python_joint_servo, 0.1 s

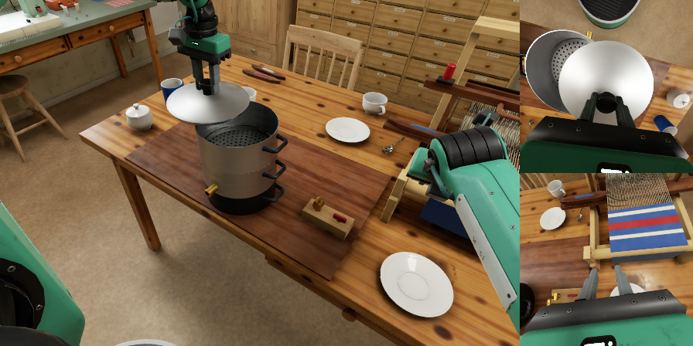R joints 66 56 -68 99 -123 61 34, 721 -328 220, 61 12 -78, 18 -98 -1, 32. L joints 108 38 -105 99 -77 85 -112, 595 178 302, -1 1 -100, -17 99 1, 33. Torso joints 643. Base. Camera 161 -357 661, 55 48 -68, 65 -76 0
right.servo_j([1.157, 0.980, -1.183, 1.721, -2.141, 1.056, 0.596])
right.gripper.move(0.032)
left.servo_j([1.876, 0.663, -1.832, 1.729, -1.341, 1.480, -1.952])
left.gripper.move(0.033)
torso.move(0.643)
base.move(0.000, 0.000, 0.000)

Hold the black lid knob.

right.servo_j([1.157, 0.981, -1.183, 1.722, -2.141, 1.055, 0.597])
left.servo_j([1.870, 0.575, -1.825, 1.696, -1.334, 1.461, -1.942])
left.gripper.move(0.000)
